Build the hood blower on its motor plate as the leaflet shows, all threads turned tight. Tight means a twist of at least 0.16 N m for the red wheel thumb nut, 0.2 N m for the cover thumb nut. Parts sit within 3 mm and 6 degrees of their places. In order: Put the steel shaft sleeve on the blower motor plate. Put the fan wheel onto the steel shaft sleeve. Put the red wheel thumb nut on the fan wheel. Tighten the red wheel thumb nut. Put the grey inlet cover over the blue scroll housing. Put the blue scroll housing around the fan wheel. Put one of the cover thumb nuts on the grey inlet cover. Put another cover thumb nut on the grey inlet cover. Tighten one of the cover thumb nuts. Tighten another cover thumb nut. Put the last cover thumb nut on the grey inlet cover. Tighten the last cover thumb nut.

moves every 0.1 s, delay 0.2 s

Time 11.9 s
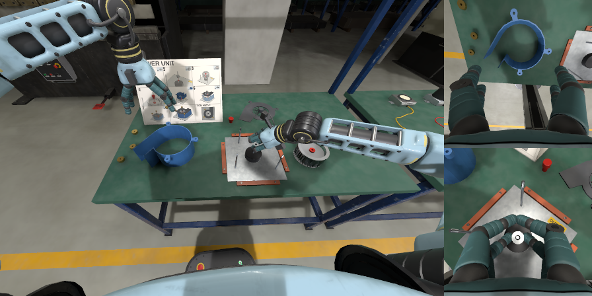C551 R530617351456577547573500569000t519492627i519504626m481515631r481484630e613559279 L442575350500600500600500510112t519566631i519434631m481434631r481566631e403531285 E494551

R500501499t500493503i500509504m500496499r500503499
Rt500494502i500509503m500496499
Rt500498501i500503501m500492498r500508498
Rt500507497i500491496m500484493r500516494
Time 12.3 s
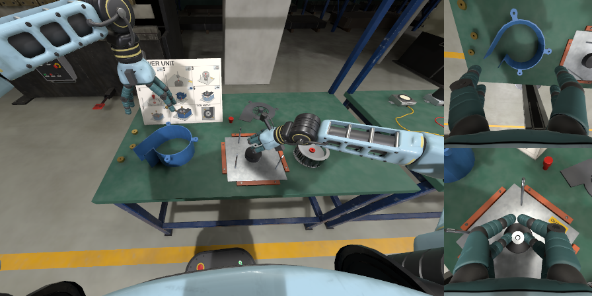C551 R530619351456577547573500569005t519488629i519509628m481516631r481483631e613559279 L442575350500600500600500510112t519566631i519434631m481434631r481566631e403531285 E494551

Rt500512495i500483492m500478490r500523490
Rr500522490
Rt500505498i500492496m500480491r500520491
R499504498t500497501i500503501m500490496r500510496
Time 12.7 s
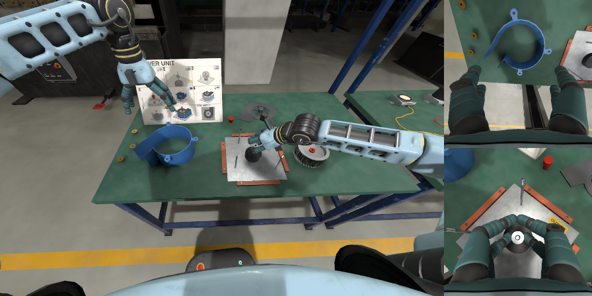C551 R530619351456577547573500569000t519492627i519504626m481515631r481484631e613559279 L442575350500600500600500510112t519566631i519434631m481434631r481566631e403531285 E494551

R499510498t500493503i500509504m500497499r500503499
R500515499i500509503
R500516499t500499501i500502501m500491497r500509497
R500515499t500507497i500490495m500482493r500518493
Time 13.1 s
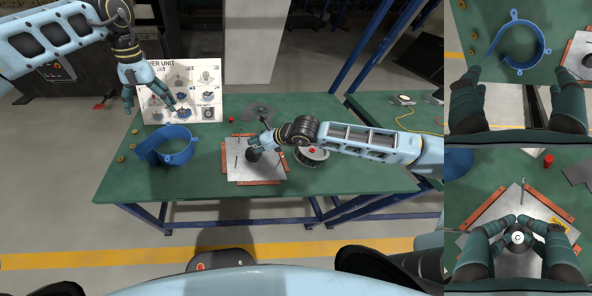C551 R529621351456577547573500569004t519488629i519508628m481516631r481483631e613560280 L442575350500600500600500510112t519566631i519434631m481434631r481566631e403531285 E494551

R499512498t500512495i500484492m500478490r500522490
R500509498i500486493r500522490
R500506499t500506497i500491496
R500504499t500502499i500496498m500483492r500518492
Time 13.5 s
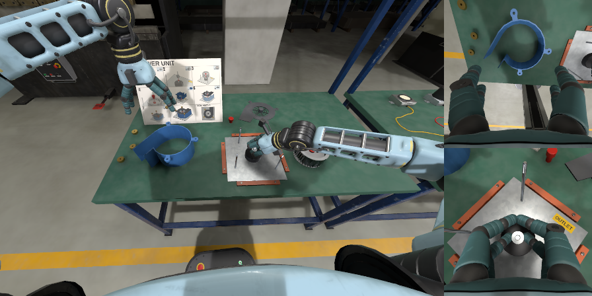C551 R529625351456577546573500569000t519492628i519504626m481515631r481484631e612561280 L442575350500600500600500510112t519566631i519434631m481434631r481566631e403531285 E494551

Rt500493501i500507502m500494497r500506497
Rt500485503i500518504m500506500r500495500
Rt500484503i500520504m500508500r500492500
Rm500509501r500492501
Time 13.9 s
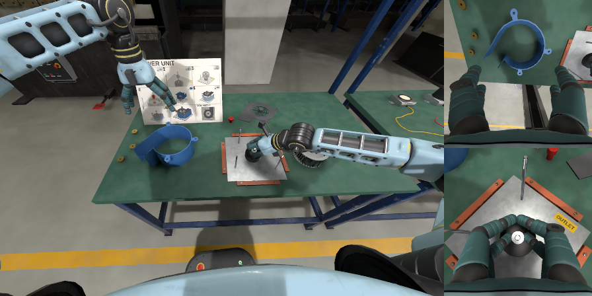C551 R530627351456577547573500569006t519487629i519509628m481516631r481483630e612562280 L442575350500600500600500510112t519566631i519434631m481434631r481566631e403531285 E494551

Rt500495501i500508502
Rm500503500r500498500
Rm500502500
Rt500501500
Ri500499500
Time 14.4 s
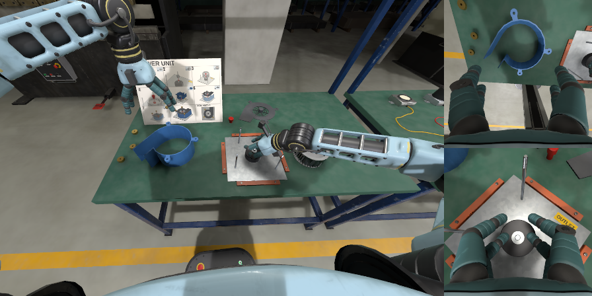C551 R530627351456577547573500569033t519476631i519524631m481524631r481476631e612562280 L442575350500600500600500510112t519566631i519434631m481434631r481566631e403531285 E494551

Rm500500501
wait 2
R499488499
R499476499m500500499
R499465499
R499459499
R500457499
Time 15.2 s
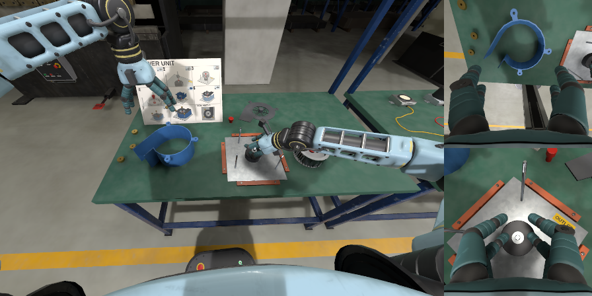C551 R530623351456577547573500569031t519476631i519524631m481524631r481476631e613560279 L442575350500600500600500510112t519566631i519434631m481434631r481566631e403531285 E494551

R500456499t500494500i500506500m500506500r500494500
R504457499497502500500t500482500i500518500m500518500r500482500
R511459499493506499500t500471500i500529500m500529500r500471500e500485498
R529469498487510498500t500464500i500537500m500537500r500463500
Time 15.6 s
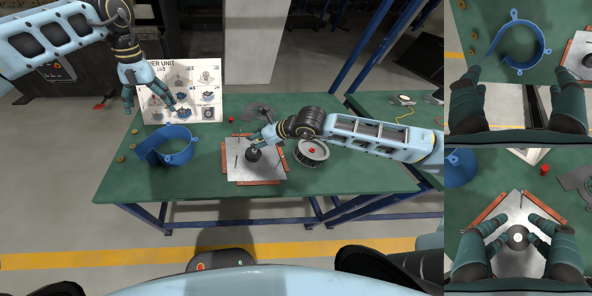C551 R530611351456577547573500569032t519476631i519524631m481525631r481476631e614558278 L442575350500600500600500510112t519566631i519434631m481434631r481566631e403531285 E494551

R548480498482514496500t500475500i500529499m500529500r500471500
R564494498479517495500t500484499
R572505498477520494500
R576513498477522493500
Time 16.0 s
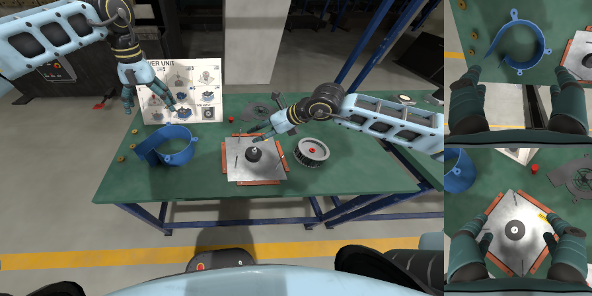C551 R540600351463584540580507559107t519438632i519561632m481562632r481438632e616554274 L442575350500600500600500510112t519566631i519434631m481434631r481566631e404531285 E494551

R577517498477523491500
R577521498478524490500i500501500
R576525497479524489500
R572531498480524488500
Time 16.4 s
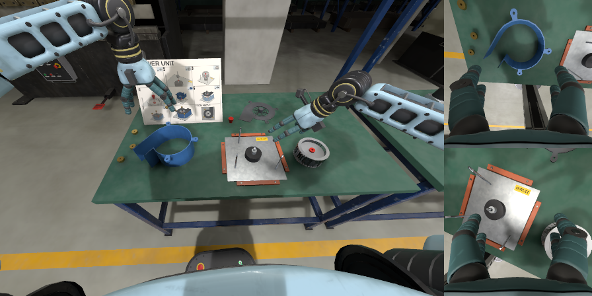C551 R565604350477594524592513536112t519434631i519565631m481566631r481434631e618554271 L442575350500600500600500510112t519566631i519434631m481434631r481566631e403531285 E494551

R565536498482523487500e494501513 Le501502501
R549538498485520488500
R531534498489516490500
R516524498494510493500
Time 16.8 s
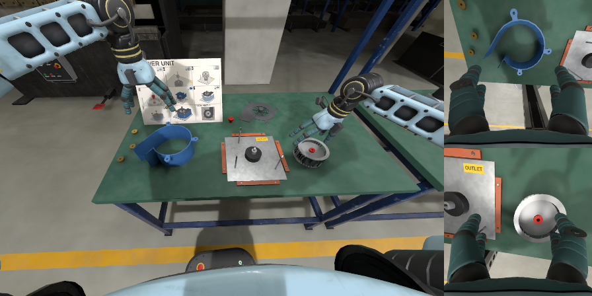C551 R587614350492599507599507508112t519434631i519566631m481566631r481434631e616555274 L442575350500600500600500510112t519566631i519434631m481434631r481566631e403531285 E494551

hold
hold
hold
R500500499500500499500
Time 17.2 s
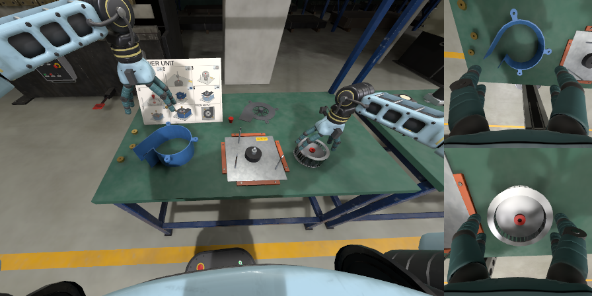C551 R593621349499600500600501497112t519434631i519566631m481566631r481434631e615555276 L442575350500600500600500510112t519566631i519434631m481434631r481566631e403531285 E494551

hold
Rt500499499i500502499m500502499r500498499
Rt500491496i500509496m500509496r500491496
Rt500481489i500519489m500519489r500481489
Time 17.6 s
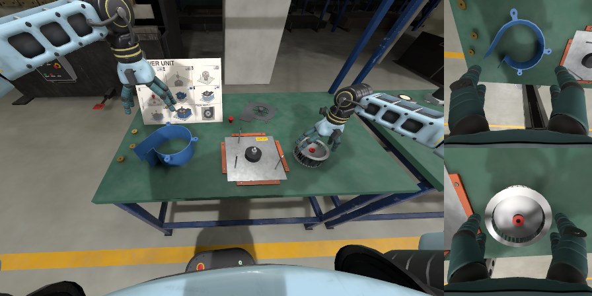C551 R594622349500600500600500497112t519434631i519566631m481566631r481434631e615556276 L442575350500600500600500510112t519566631i519434631m481434631r481566631e403531285 E494551

Rt500476484i500525484m500525484r500475484
Rt500480486i500522485m500522485r500478485
Rt500488490
hold
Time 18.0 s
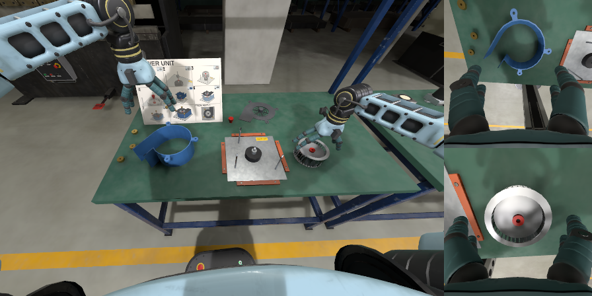C551 R594622349500600500600500497112t519414619i519585621m481585621r481415621e615556276 L442575350500600500600500510112t519566631i519434631m481434631r481566631e403531285 E494551

hold
Rt500499499
R499502499t500512508i500486509m500487508r500513508
R499507499t500513509
R499511498t500513508r500512507
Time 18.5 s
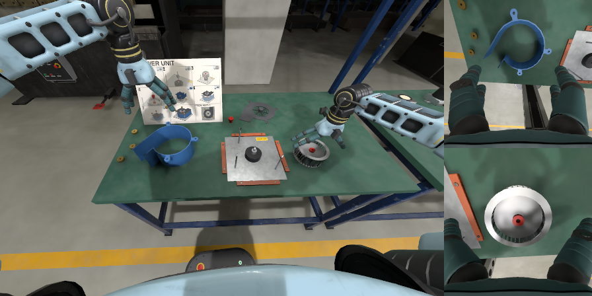C551 R594622349500600500600500497112t519408615i519595613m481594613r481406613e615556276 L442575350500600500600500510112t519566631i519434631m481434631r481566631e403531285 E494551

R499513498t500508505i500490506m500490506r500510506
R500512498t500510506i500490506m500489507r500511507
R500510499t500513507i500489507m500489507r500511507
R499506499t500513506i500487507m500487507r500513507
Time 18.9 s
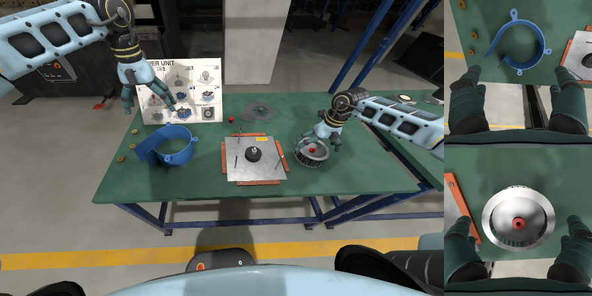C551 R594625349500600500600500497112t519422624i519580623m481580623r481420622e615556276 L442575350500600500600500510112t519566631i519434631m481434631r481566631e403531285 E494551

R499503499t500512503i500488505m500488505r500512505
Rt500506501i500489503m500488503r500511503
Rt500505502i500497501m500497501r500502501
Rt500512504i500488504m500488504r500509503
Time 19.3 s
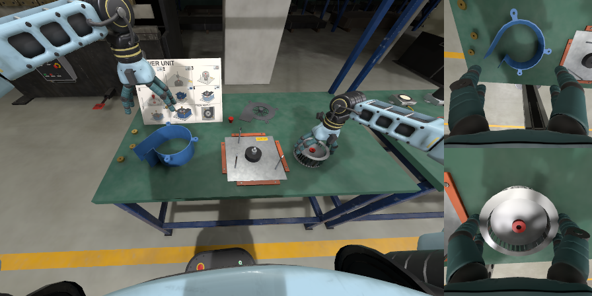C551 R594628349500600500600500497112t519435630i519568629m481568629r481434630e615557277 L442575350500600500600500510112t519566631i519434631m481434631r481566631e403531285 E494551

Rt500519505i500479506m500479506r500519505
Rt500520505i500476506m500476506r500521505
Rm500476506
Ri500476506
Rr500518504
R500498499
R499487499
R497471499500501500500
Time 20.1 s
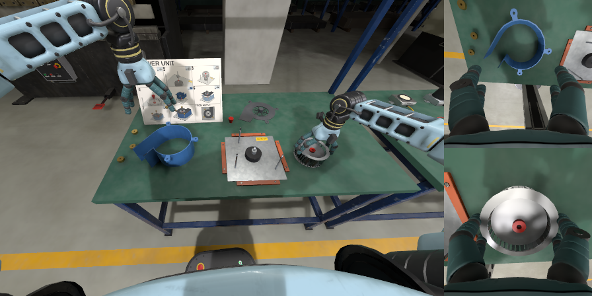C551 R594627349500600500600500497112t519437631i519567630m481567629r481437631e615557277 L442575351500600500600500510112t519566631i519434631m481434631r481566631e403531285 E494551

R488451499
R477437498500502500500
R462434498500503500500
R448439498500503500500e487482519
